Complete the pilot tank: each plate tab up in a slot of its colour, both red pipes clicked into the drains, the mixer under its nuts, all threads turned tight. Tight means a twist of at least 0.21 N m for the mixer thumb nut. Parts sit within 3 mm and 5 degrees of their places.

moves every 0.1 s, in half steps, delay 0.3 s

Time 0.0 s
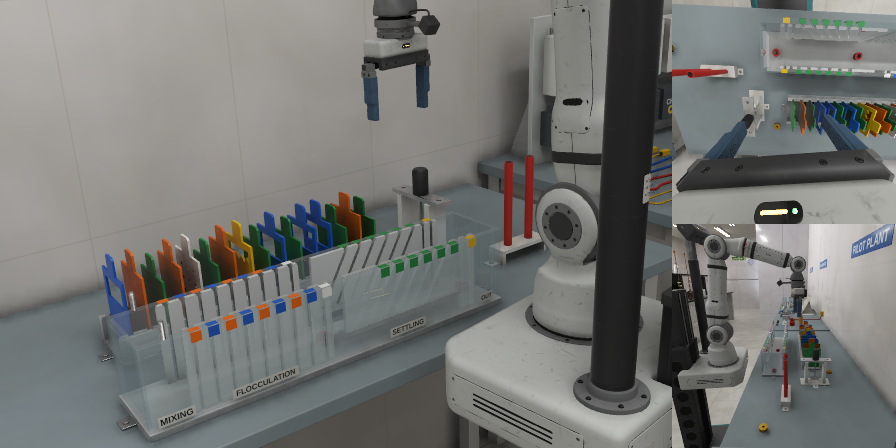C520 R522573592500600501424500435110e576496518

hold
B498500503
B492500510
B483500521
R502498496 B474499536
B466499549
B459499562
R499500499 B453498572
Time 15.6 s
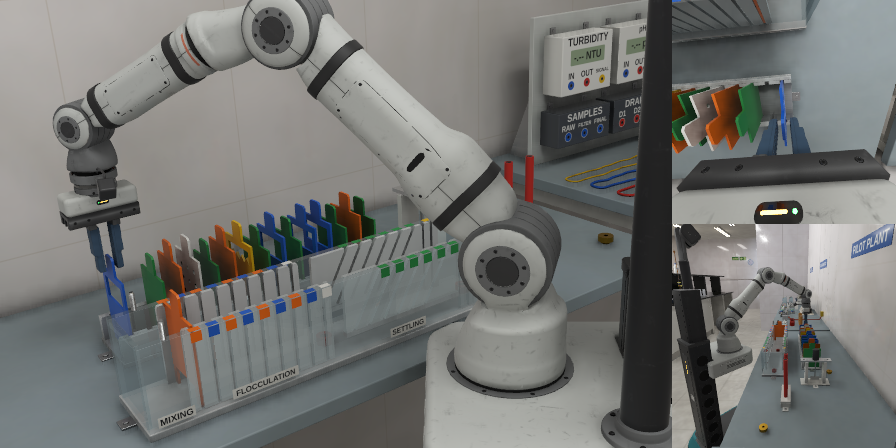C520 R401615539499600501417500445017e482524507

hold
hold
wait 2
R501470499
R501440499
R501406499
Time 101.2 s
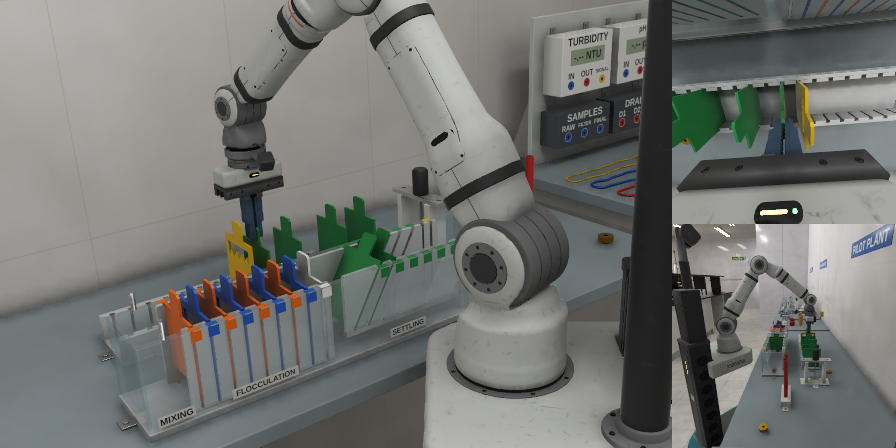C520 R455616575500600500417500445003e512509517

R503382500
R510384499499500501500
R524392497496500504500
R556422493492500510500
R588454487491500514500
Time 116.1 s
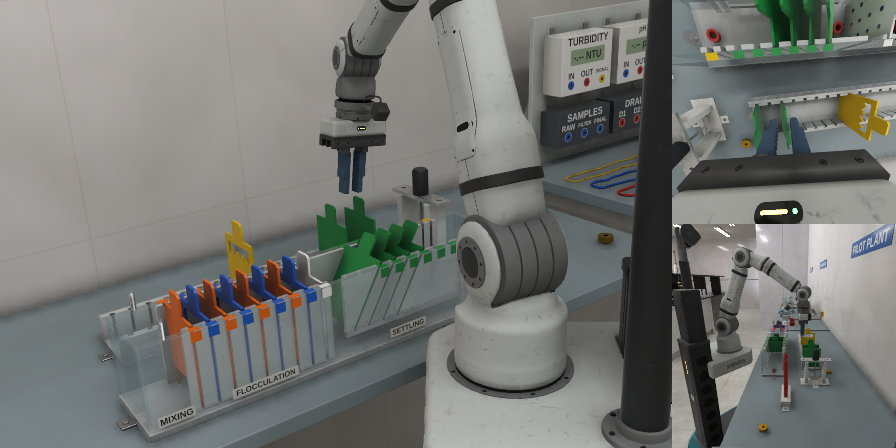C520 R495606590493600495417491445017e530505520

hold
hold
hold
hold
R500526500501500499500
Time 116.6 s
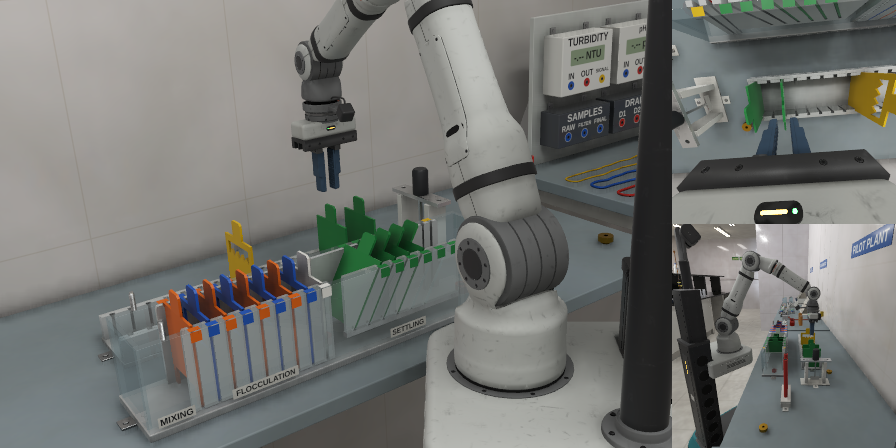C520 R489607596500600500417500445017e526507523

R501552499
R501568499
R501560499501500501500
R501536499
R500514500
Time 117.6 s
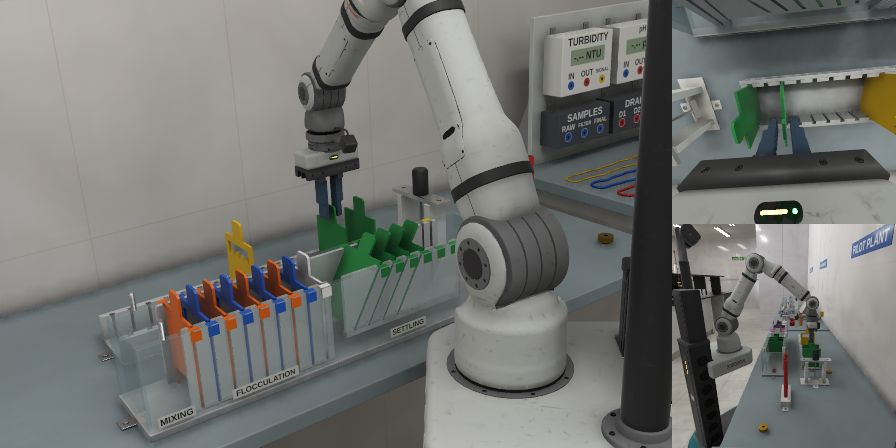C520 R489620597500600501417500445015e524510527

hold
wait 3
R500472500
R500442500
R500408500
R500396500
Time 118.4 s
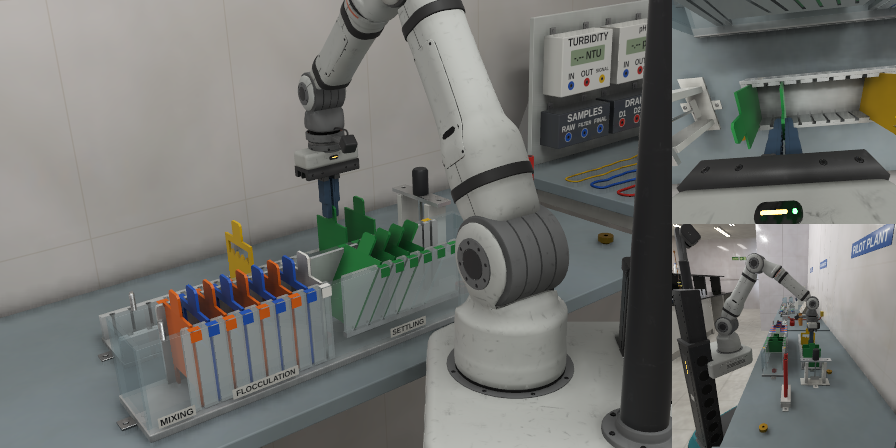C520 R489620596500600501417500445003e524510527

R500386500
R501386499
R504388499499500501500
R513394494497500503500
R541416482494500508500
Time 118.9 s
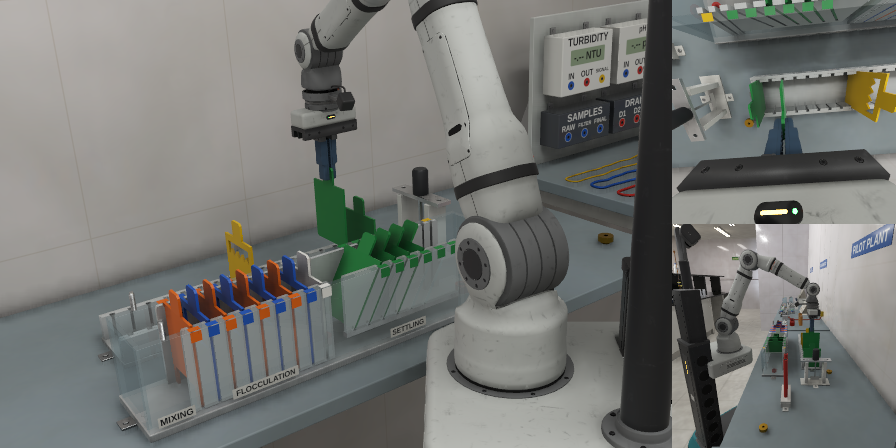C520 R489596596500600501417500445003e529504518

R570442467489500515500
R591474458486500521500
R597496455485500522500
R599508454485500522500
R597510452483500520500
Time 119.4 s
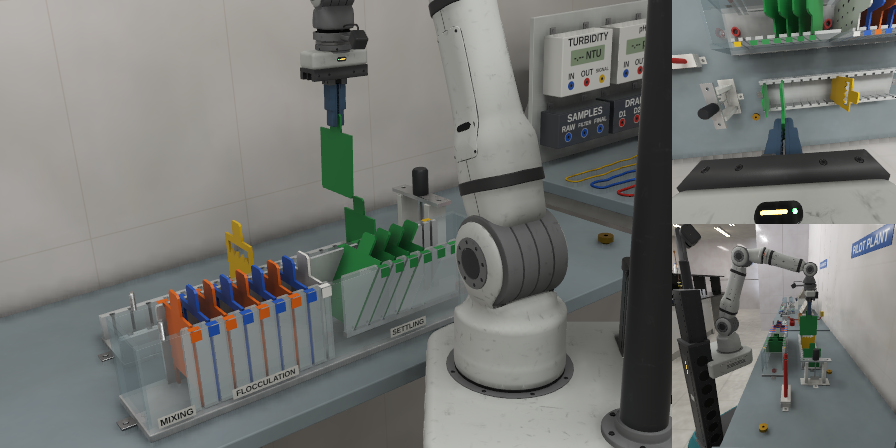C520 R499575591492600496417491445003e538500508

R597510452483500520500
R597512452485500522500
R599514454485500522500
R596514454485500519500
R580514460486500518500
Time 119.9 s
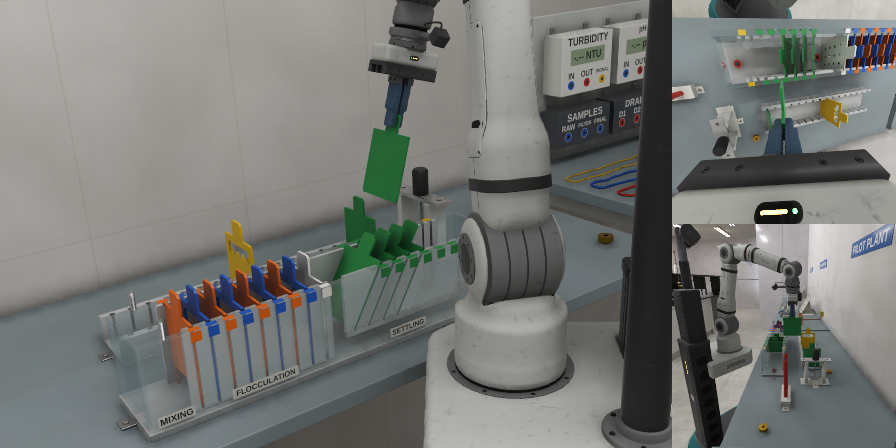C520 R523577579473595483421468448003e547497500

R559512470489500512500
R533508483493498507500
R512502495
hold
hold
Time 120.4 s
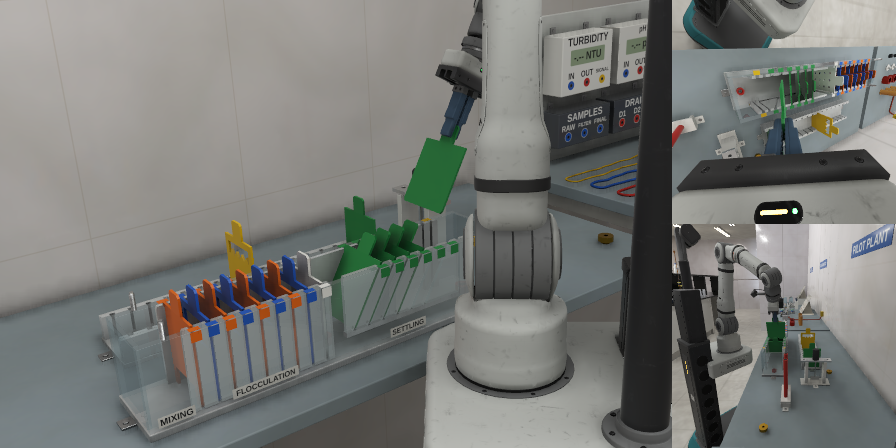C520 R543580570458587473427451452003e551497500

hold
R493516495
R485530489501502499500
R478540485
R478540485
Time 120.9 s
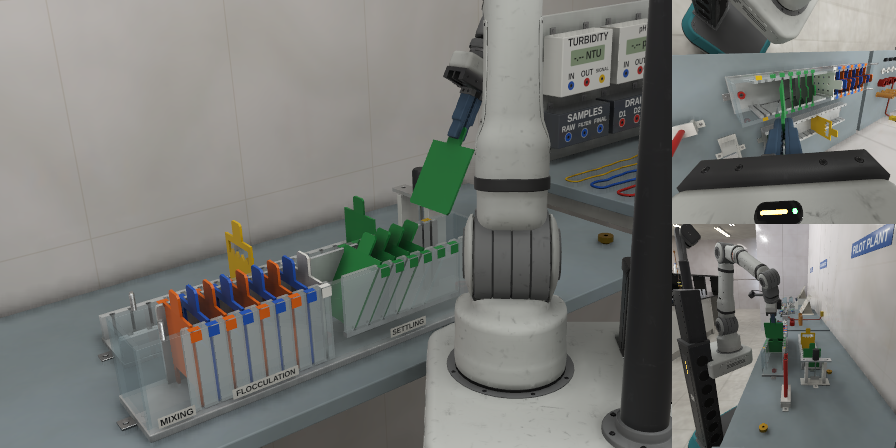C520 R544580569459587472428450452003e551497501

R482536486
R486530491
R488524492
R486526491
R482538489
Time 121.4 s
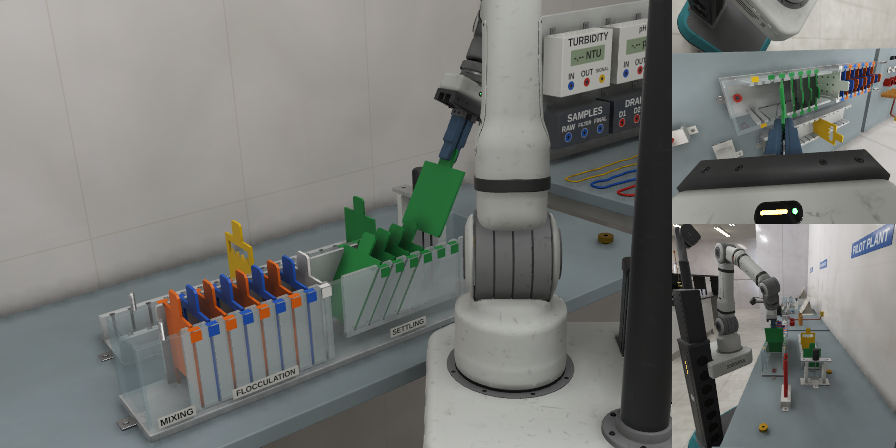C520 R539590566459587473427451452003e551497500

R477552483
R470564479
R467570479
R470566479
R474556483
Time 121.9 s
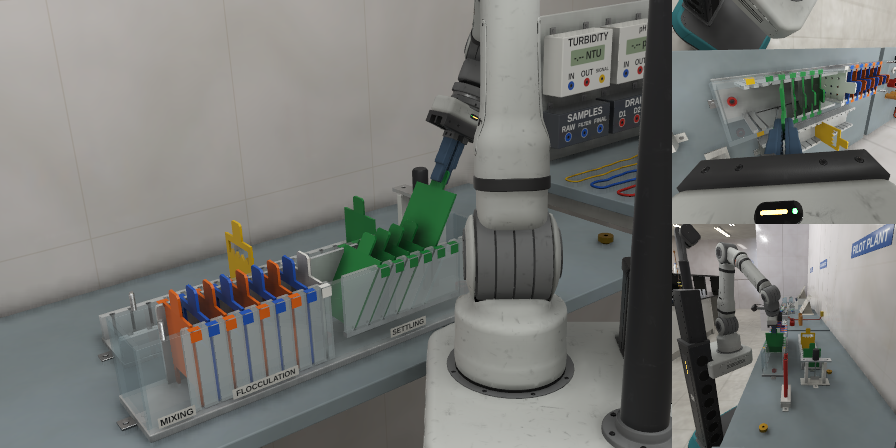C520 R534600563459587473427451452003e550498503

R482542486501500499500
R488528492
R494514497
hold
hold
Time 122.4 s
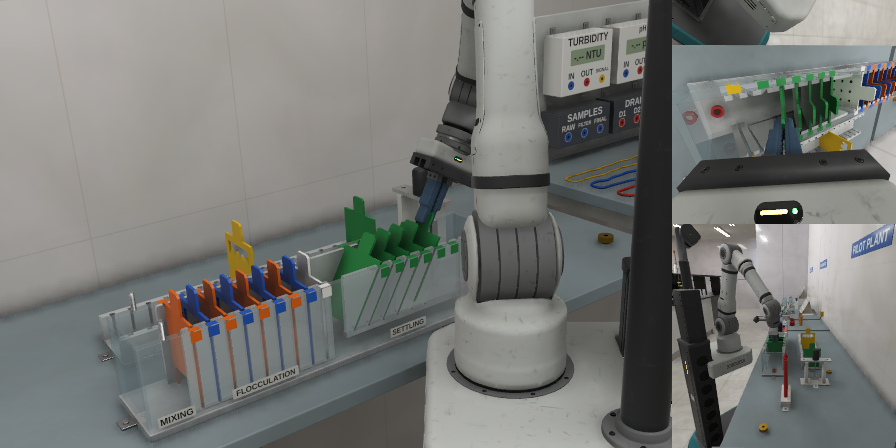C520 R527614559459587473427451452003e549499508

R500502500501500499511
hold
hold
hold
R503494500
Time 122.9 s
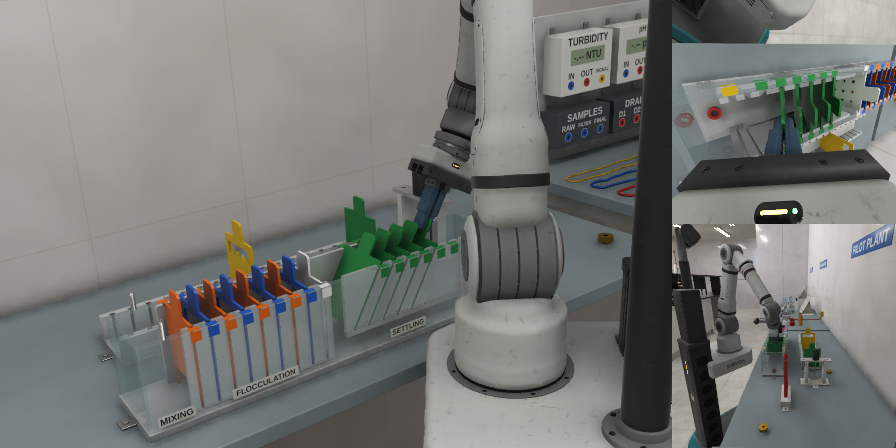C520 R527615558458587474427451452010e549499508

R511476506
R519456518
R518442535502500496500
R506442551505500490503
R478466568509500483500
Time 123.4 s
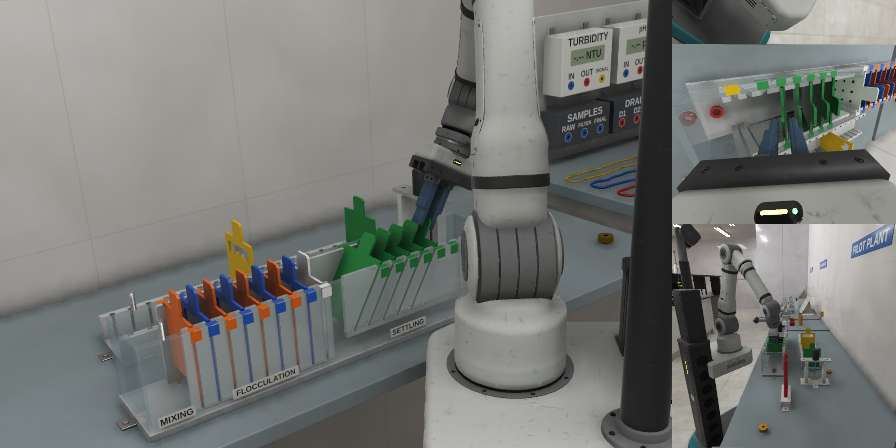C520 R529611560459587474427451452014e549499506

R454492580514500479500
R439510585515500475500
R438510586517500474500
R438508586518500475500
R439508588518500475500
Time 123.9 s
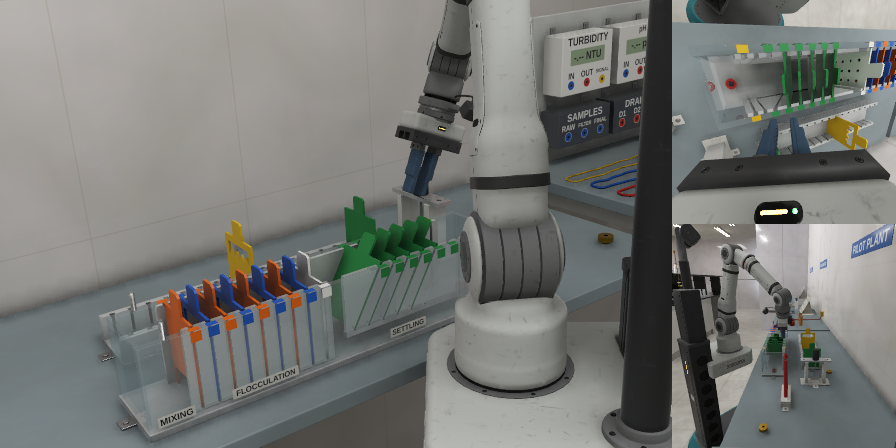C520 R523604577472594481421466448017e545500510

R438510586517500477500
R441508583517500477500
R450506570514500479500
R463504552511500485500
R482502527506500492500
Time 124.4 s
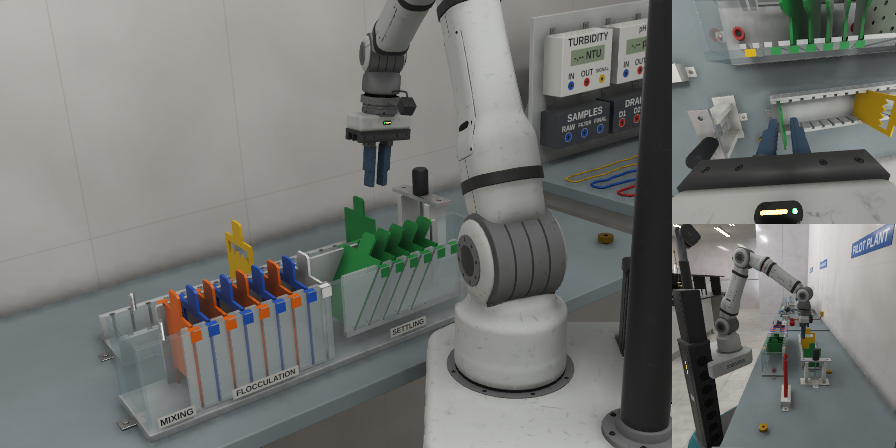C520 R507606598493600495417492445017e535505523

R494502511
hold
hold
R500526497
R502550496
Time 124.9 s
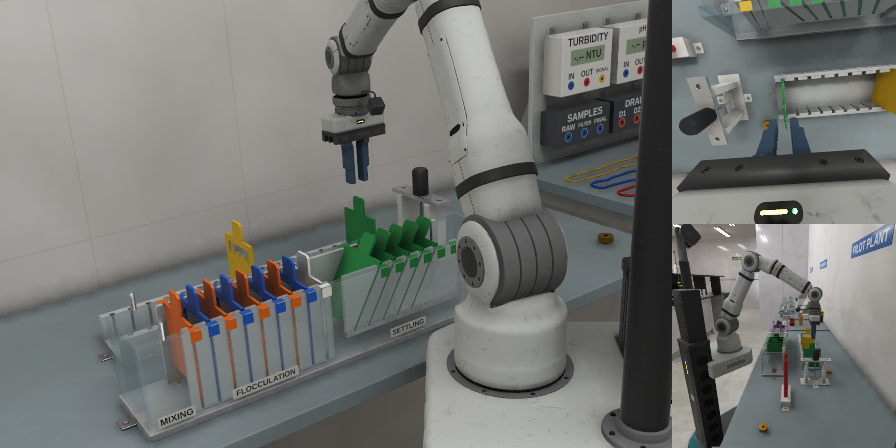C520 R502607606501600500416501445017e531508527

R502566496
R501560499501500501500
R500536500
R500514500
hold
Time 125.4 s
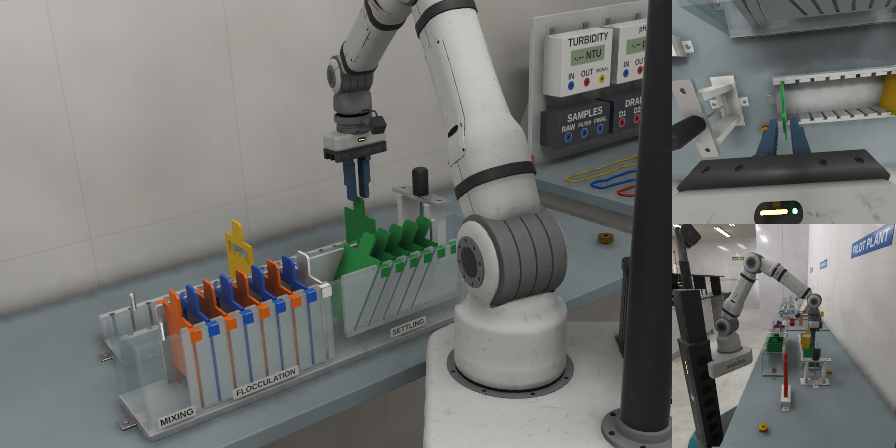C520 R502618605500600500416500445017e529511531

R500498500500500500483
hold
hold
hold
hold
hold
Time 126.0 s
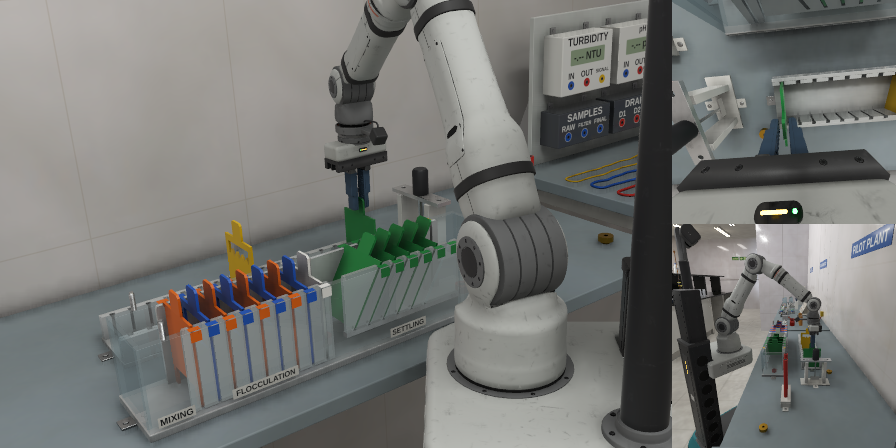C520 R502619605500600500416500445004e529511532

R500470500
R500436500
R500402500
R500388500
R500380500
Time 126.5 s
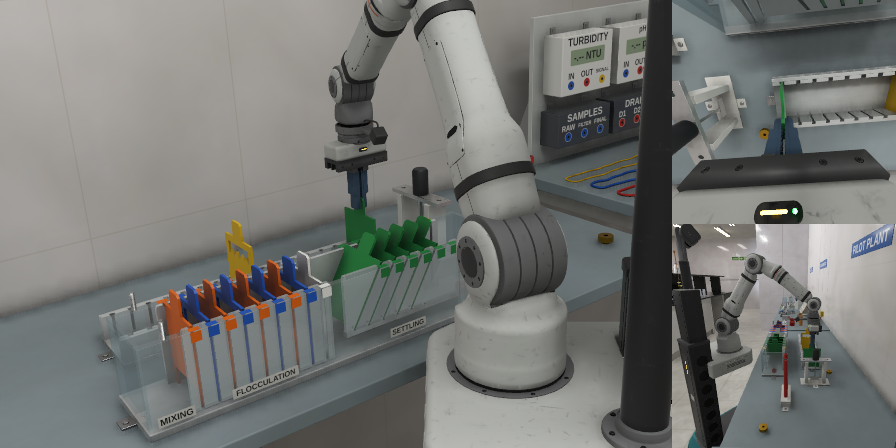C520 R502616605500600500416500445003e530510529

R501378499
R510382493497498503500
R525392486495498507500
R555428466489500515500
R580464449486502521500
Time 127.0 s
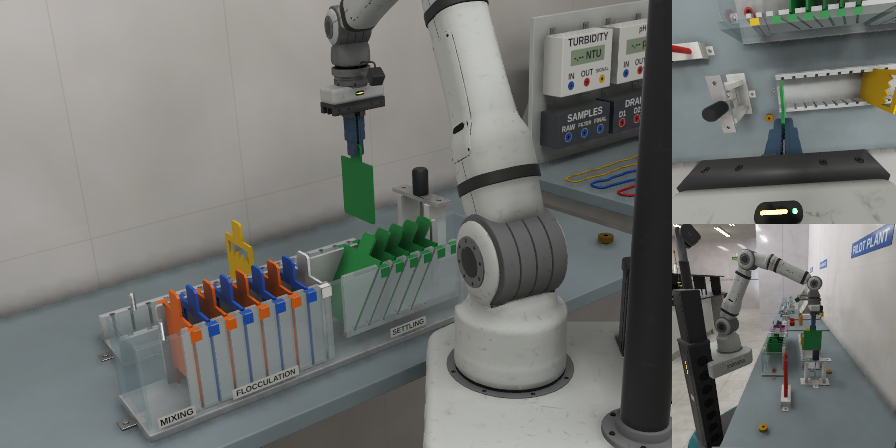C520 R503587605500600501416500445003e534504520

R595492438482500525500
R598504435483500526500
R598512435482500525500
R598514435482500525500
R597516434482500525500
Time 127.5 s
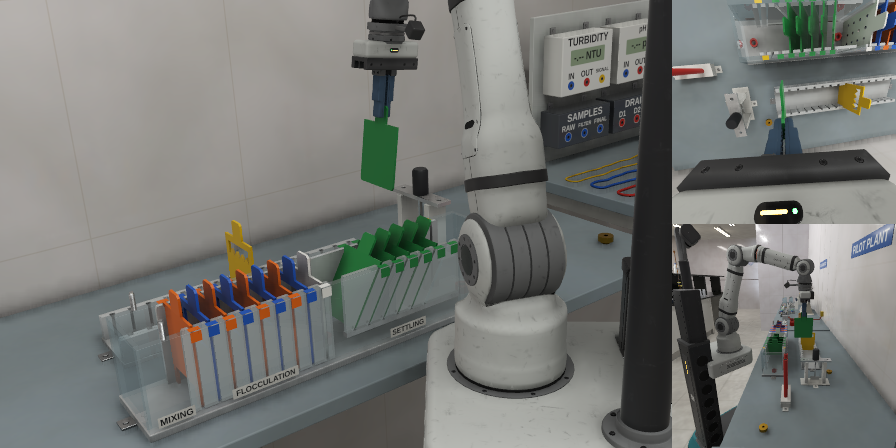C520 R519575594484598490418481446003e544499509

R594516437483500523500
R581516446486500521500
R562514458488500516500
R535510476
hold
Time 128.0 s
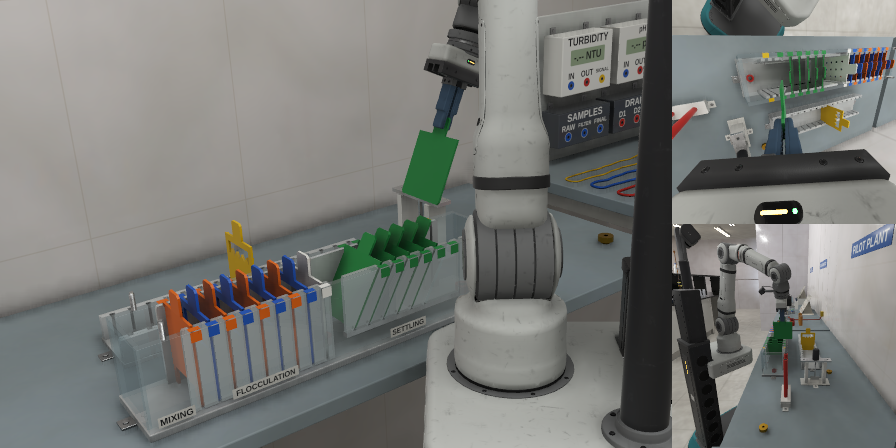C520 R543579577463590477425456450003e552498504

hold
hold
hold
R492514494
R484530488
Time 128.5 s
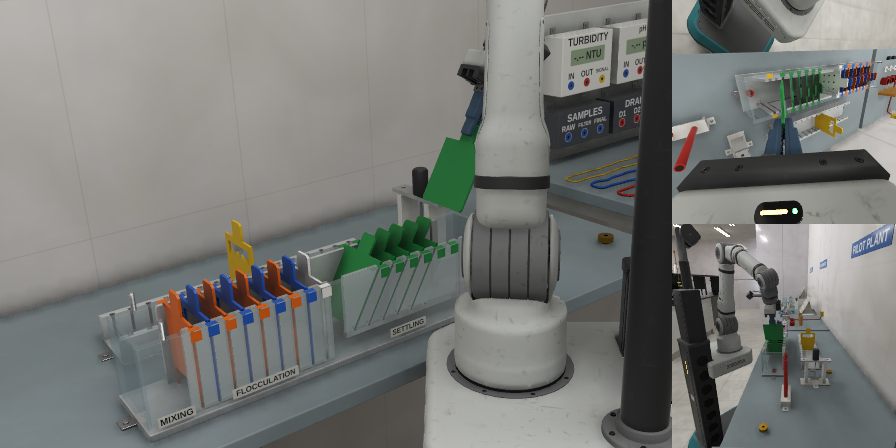C520 R550580573458587473427450452003e553498504

R478540485
R478540485
R481536488
R485530489
R488526492
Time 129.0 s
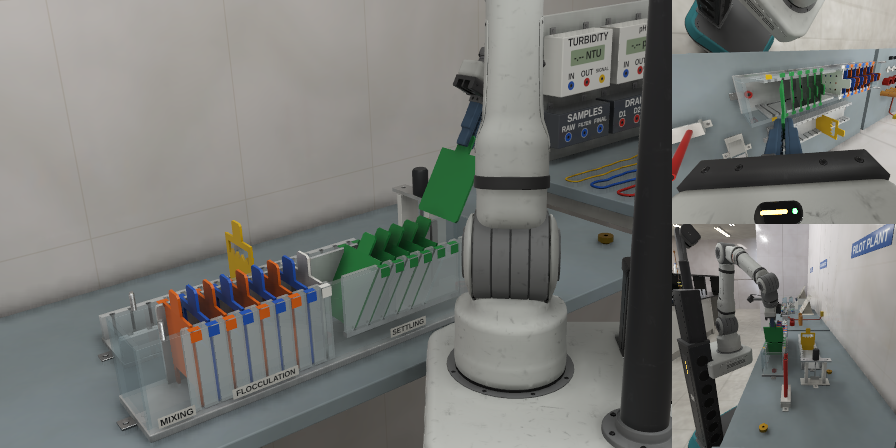C520 R546586571458587473428450452003e553498504

R488526492
R481536488
R475550485
R470564479
R466570477
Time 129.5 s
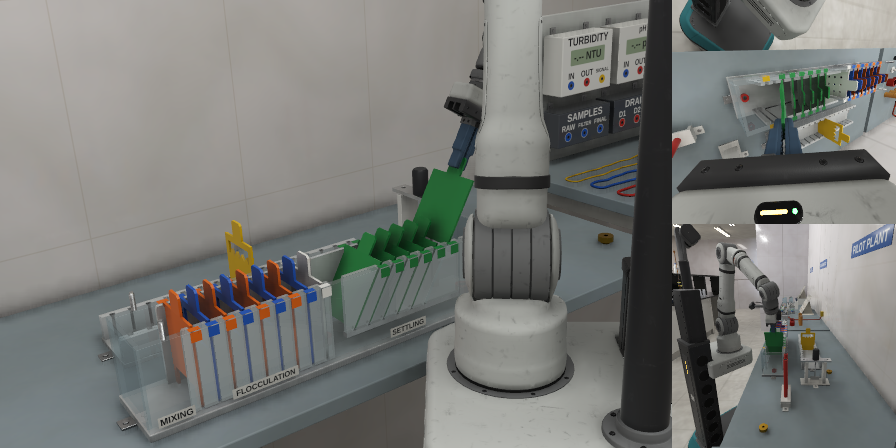C520 R543594569458587473428450452003e552498505

R467566479
R473556482
R481542485
R488526489
R493512495
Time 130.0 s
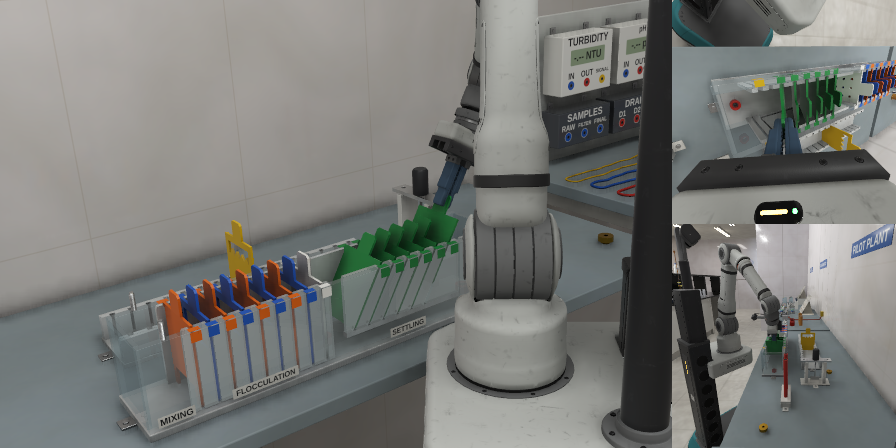C520 R535610564458587473428450452003e551500510

hold
hold
R499504499501500499511
hold
hold
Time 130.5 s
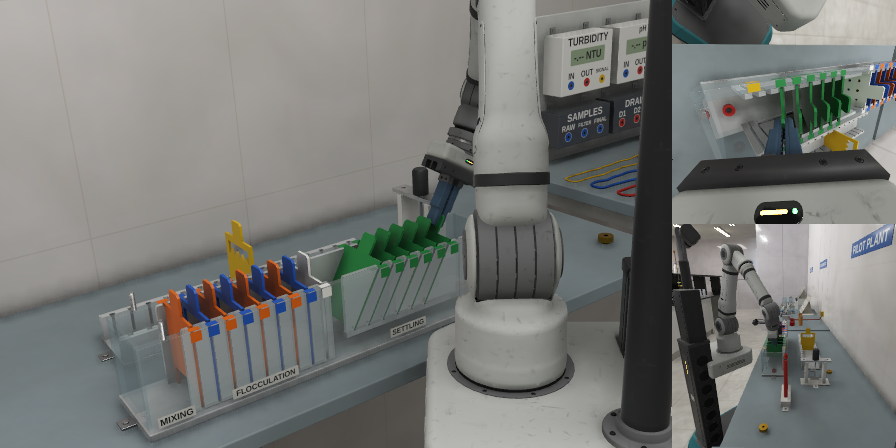C520 R533615562458587473428450452003e551500511

R500500500500500500500
R507488505
R515466511
R510448517501500499500
R495438521504500496500
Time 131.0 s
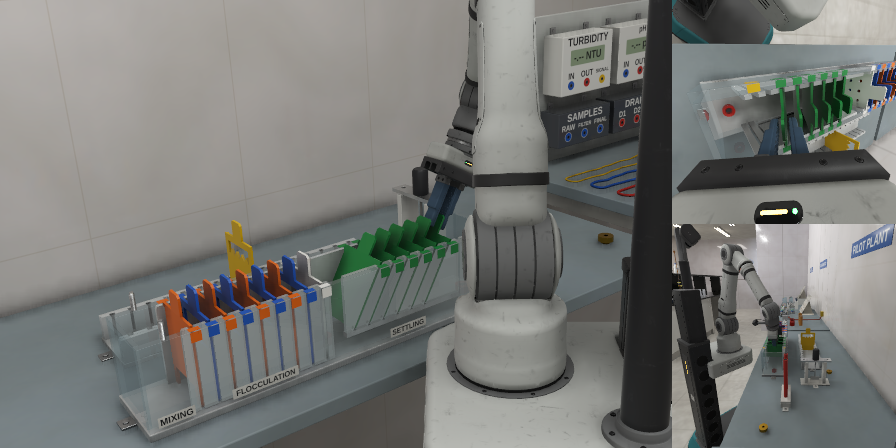C520 R533615562458587473428451452014e551500511

R461450519506500492503
R424476512508500488500
R398498506508500485500
R388506504509500483500
R389504503511500485503
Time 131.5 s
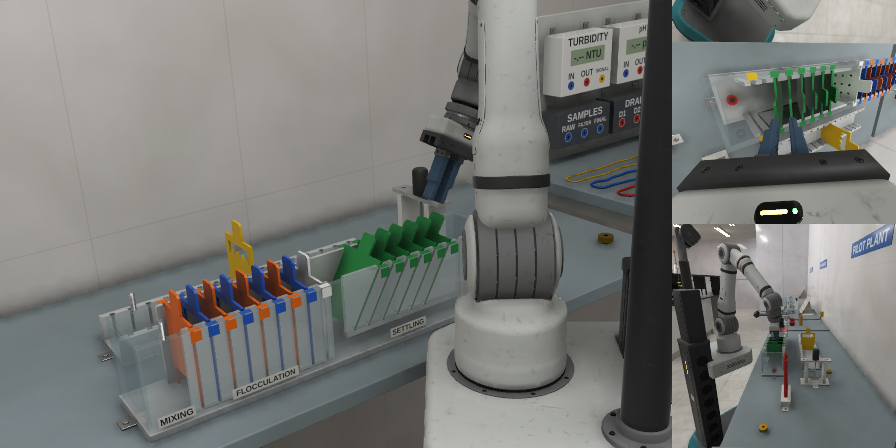C520 R530603566462589476426455450014e548498504

R391504505509500486503
R391504505509500486503
R389506506511500485500
R389506503512500486500
R389506503511500488500
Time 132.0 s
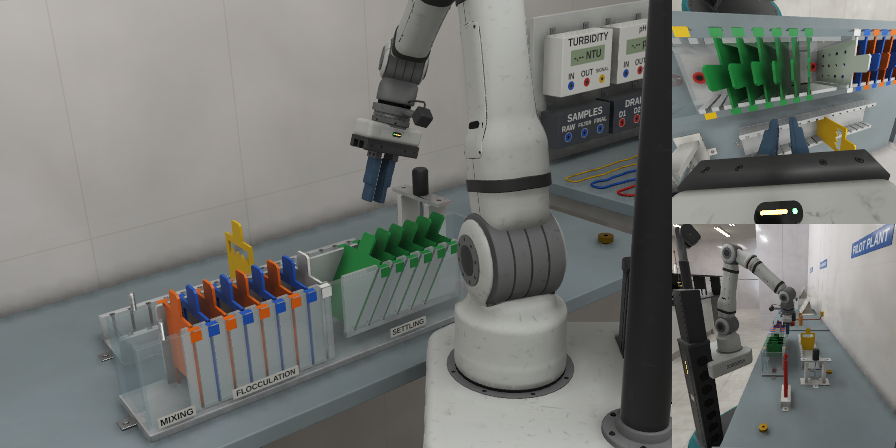C520 R502604567475595483421470447017e540498504

R389504503509500486500
R389504506509500486500
R391504505511500485500
R391506505511500485500
R401504504511500488500
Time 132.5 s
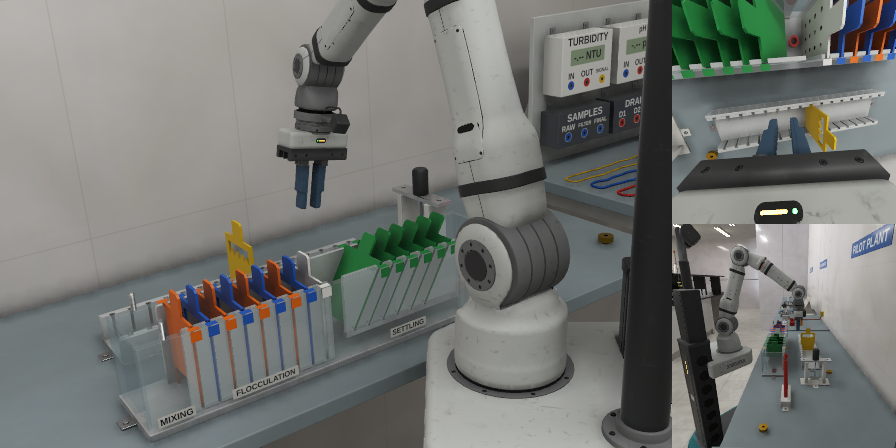C520 R475605568488599492418485445017e527502509

R419504503508500490500
R449502500
R476500500501500499500
hold
hold
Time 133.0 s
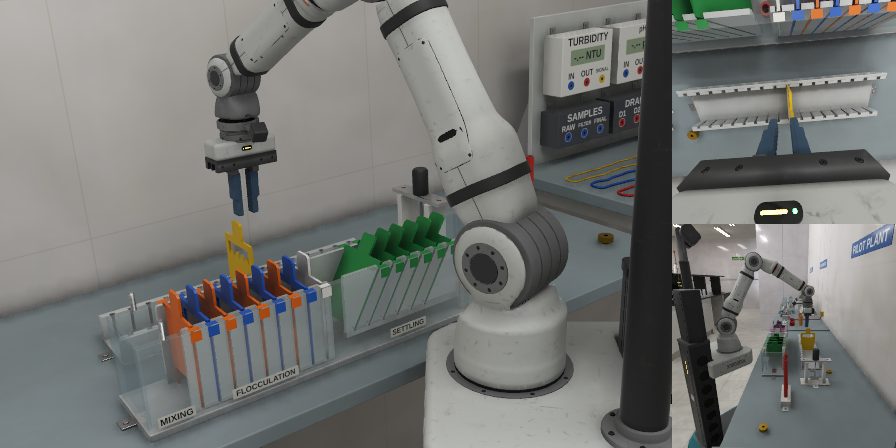C520 R450606569499600499417499445017e512508514

hold
R500518503
R498536504
R497548503
R499542501501500499500
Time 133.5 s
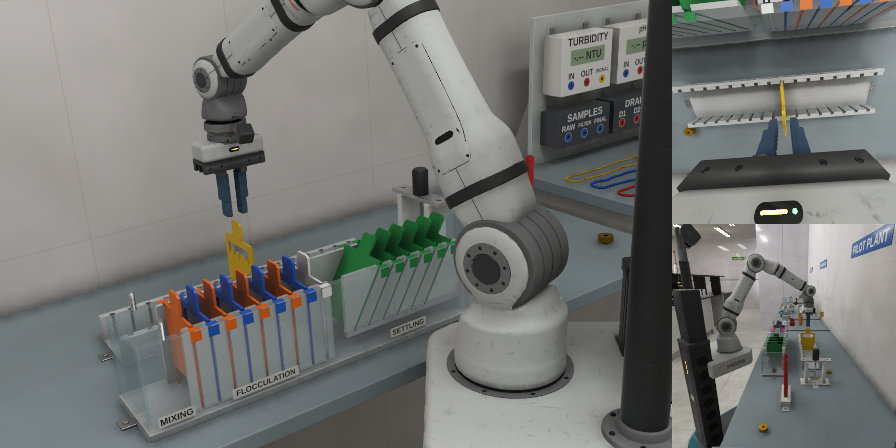C520 R449606569499600500417499445017e511508514

R501526499
hold
hold
R500498500500500500483
hold
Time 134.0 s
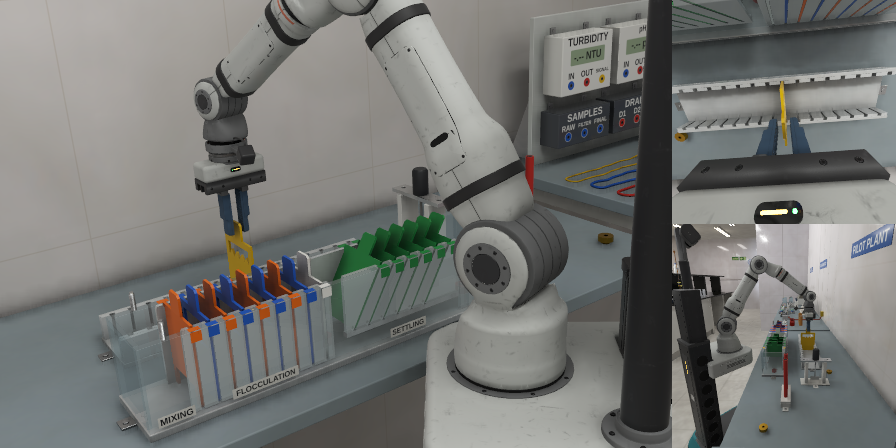C520 R449616570500600500417500445017e508511516

hold
hold
hold
hold
hold
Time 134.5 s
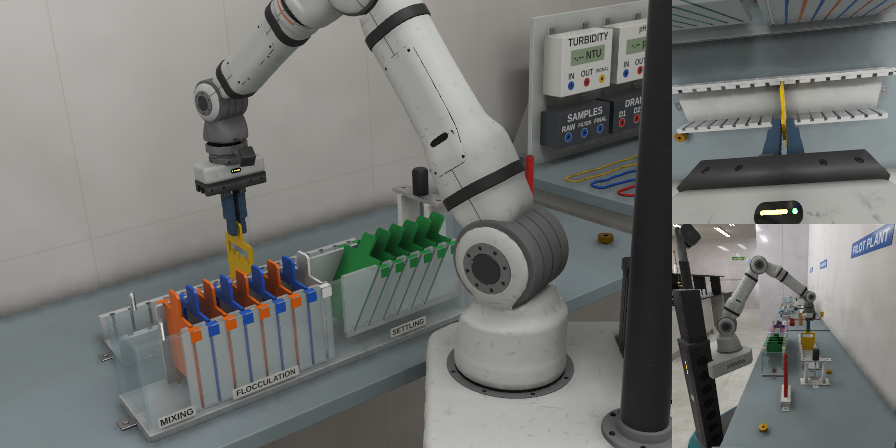C520 R449615570500600500417500445004e508511516

hold
R500470500
R500440500
R499406501
R499392501
R499382501
R501382499
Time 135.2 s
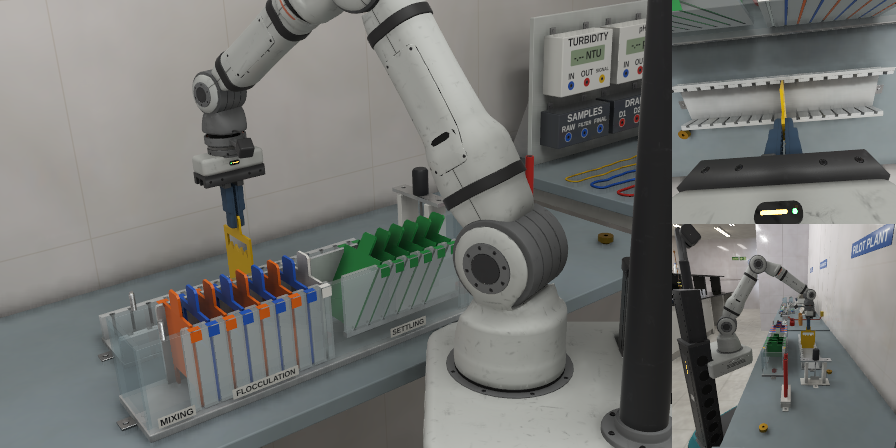C520 R449608570500600500417500445003e511508514

R508384500
R520392501
R554418500
R587452497
R612480496
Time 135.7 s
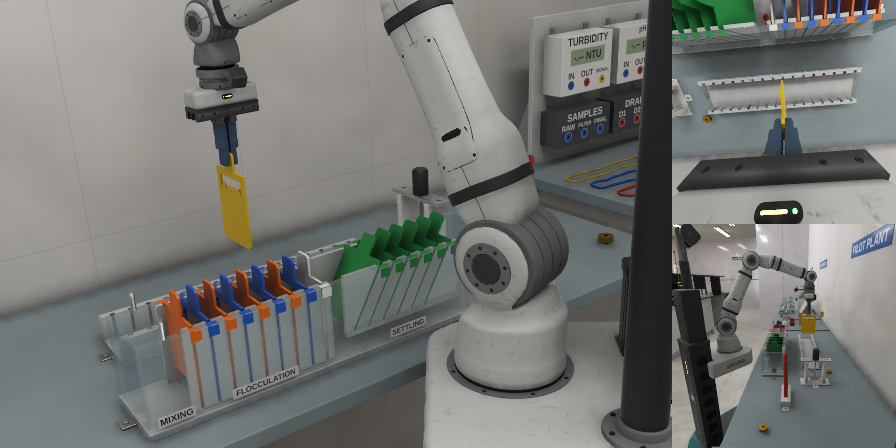C520 R450579570500600501417500445003e518504508

R616494494
R618502496
R618504496
R618502496
R618502496
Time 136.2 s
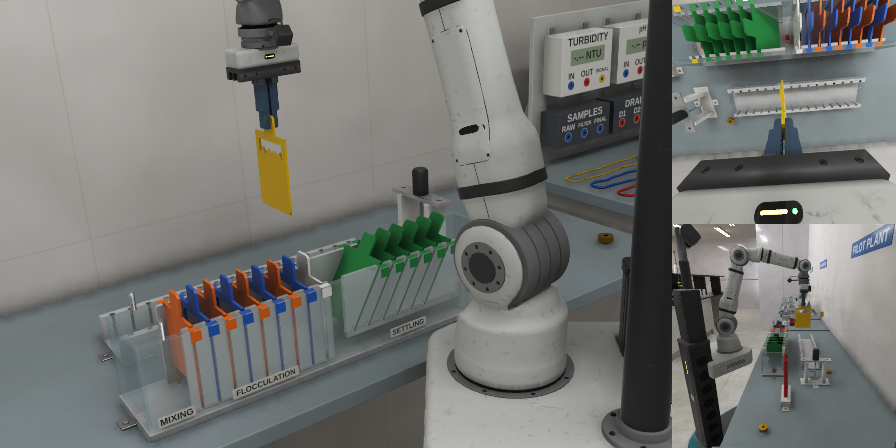C520 R473570569500600500417500445003e534498498

R616502497
R618502496
R618502496499500499500
R618502496
R618504499500500500500
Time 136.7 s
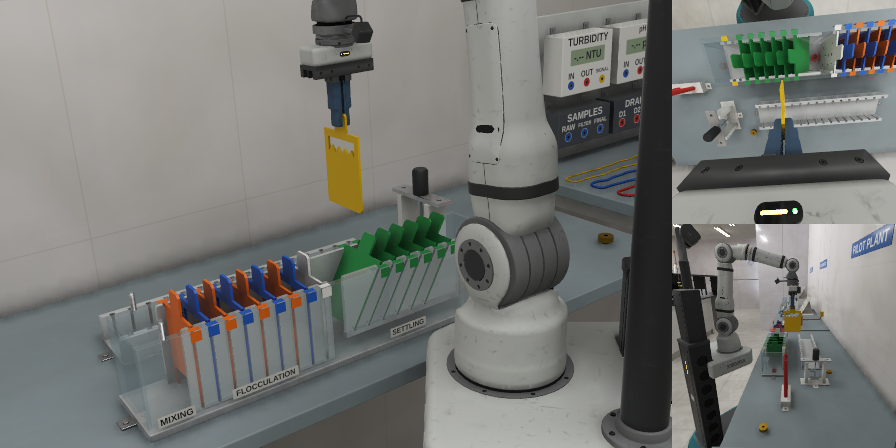C520 R502571568500600500417500445003e546496486

R615504498
R599502496
R577502498
R543502499
hold
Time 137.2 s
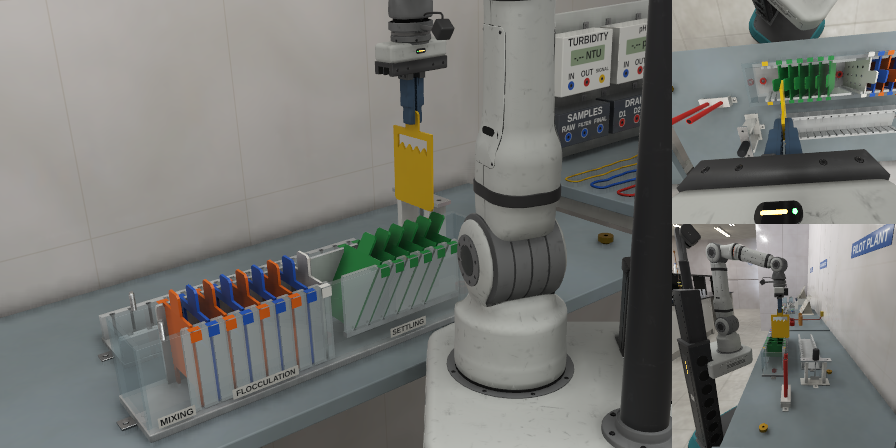C520 R531572567499600500417499445003e549496477

hold
hold
hold
R501528499
R502556496501502499500
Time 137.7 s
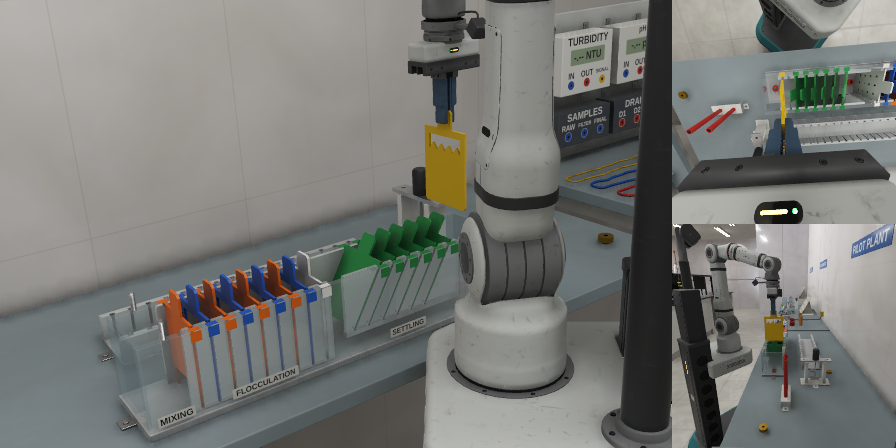C520 R539572566500600500417500445003e548496476

R501558499
R500540500
R500530500
R500532500
R500548500
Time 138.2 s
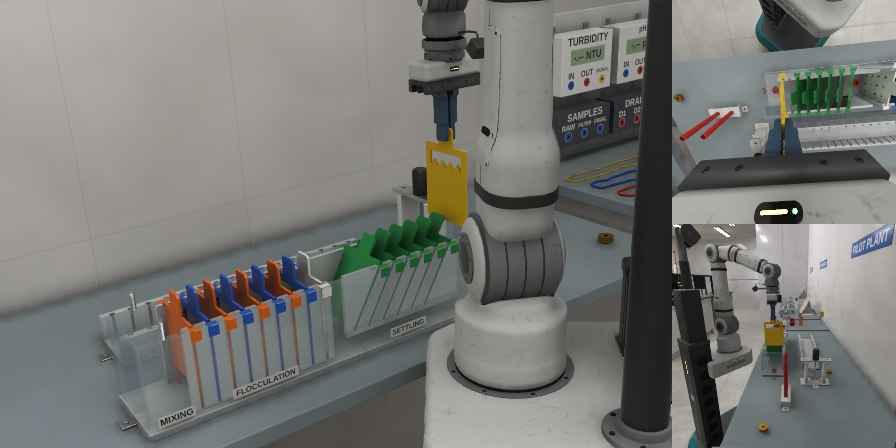C520 R539581566501600501416501445003e548496478

R500570500
R500590500
R500598500
R500594500
R500580500
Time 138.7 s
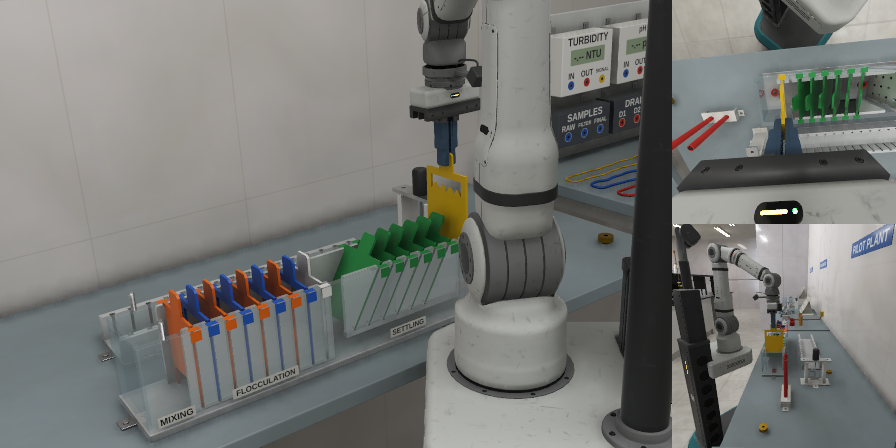C520 R539594566501600500416501445003e548496484

R500556500
R500534500
R500514500
hold
hold
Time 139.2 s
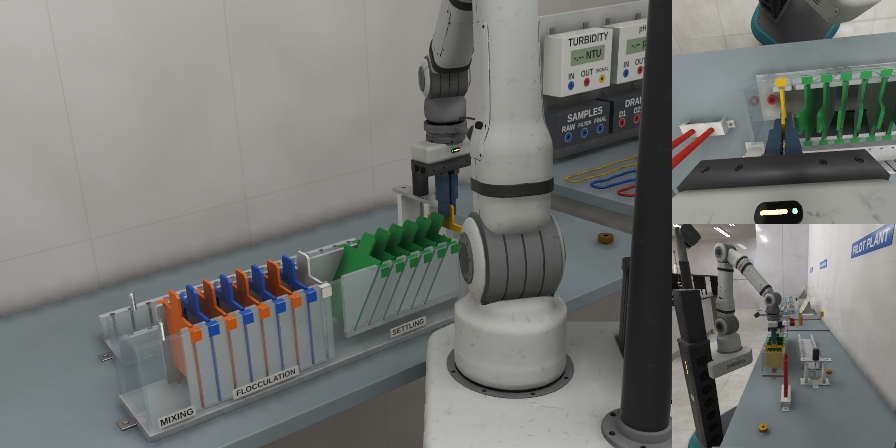C520 R539614566500600501416501445003e546497495

R500502500500500500510
hold
hold
hold
hold
hold
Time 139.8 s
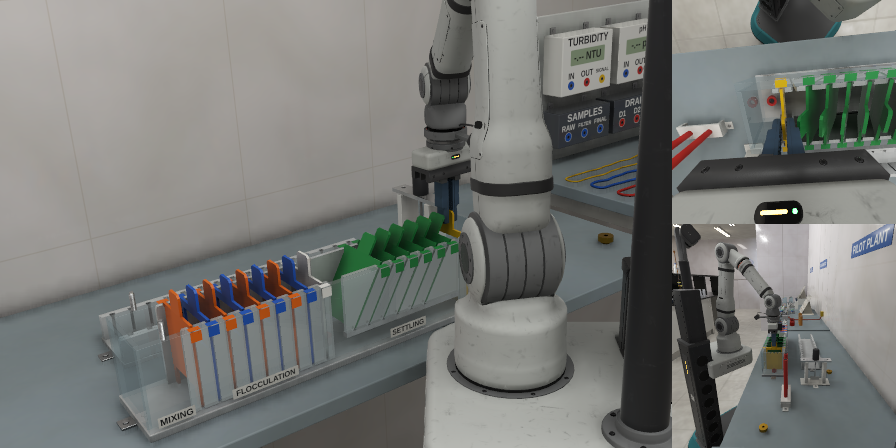C520 R539615566500600501416501445013e546497496

R500486500
R500462500
R509440510500500500517
R523428531
R540436553
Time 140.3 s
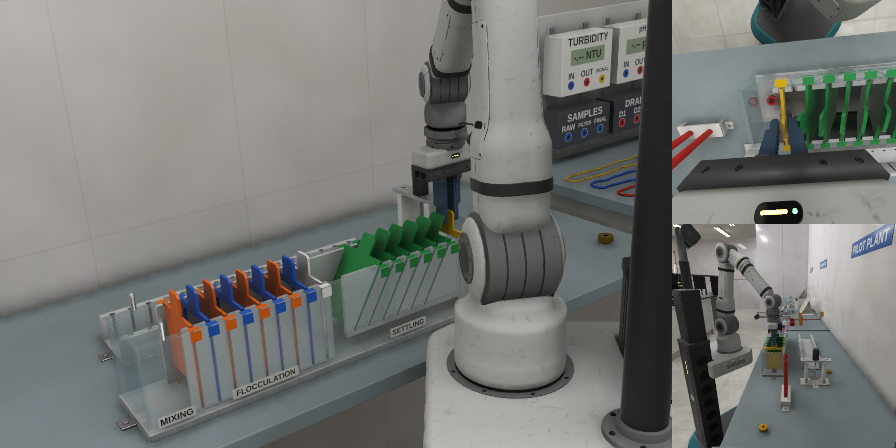C520 R539612566501600501416501445013e547496493

R553450571
R563468581
R565482587
R565494587500500500500
R565500587
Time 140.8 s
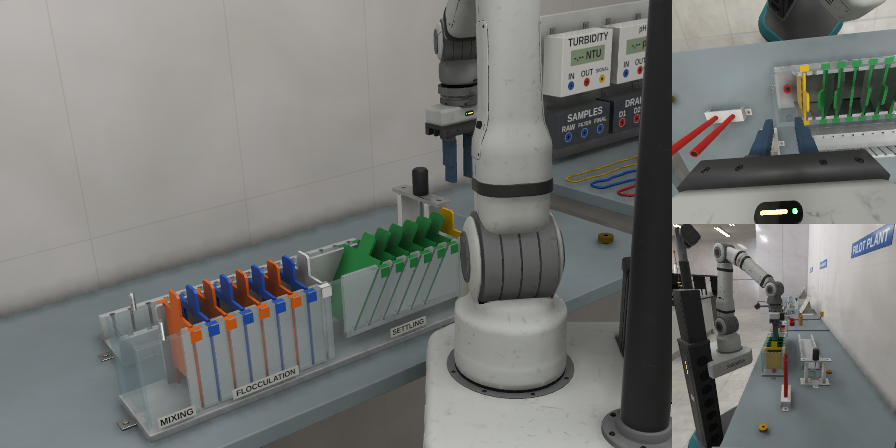C520 R550598579500600500416500445030e548497497

R565506587
R567512585500500500500
R560516578
R548514562
R531510540
